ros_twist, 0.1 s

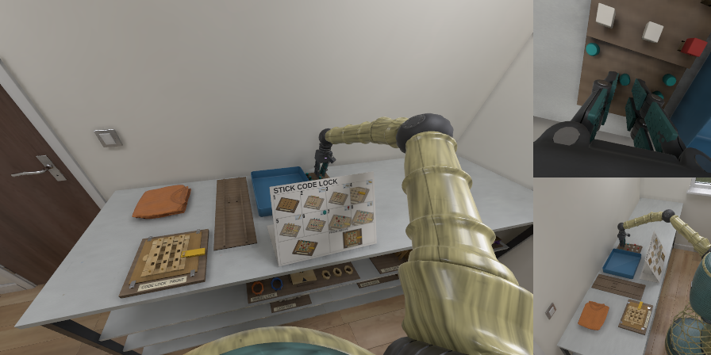R 899 -570 883, 0 -1 -100, 8 100 -1, 23. Base. Camera 135 -24 1500, 77 -21 -60, -27 -96 0

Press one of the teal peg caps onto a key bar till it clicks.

twist: {linear: {x: 0.004, y: 0.001, z: -0.041}, angular: {x: 0.00, y: 0.00, z: 0.00}}
gripper: {position: 0.023}
cmd_vel: {linear: {x: 0.000, y: 0.000}, angular: {z: 0.00}}
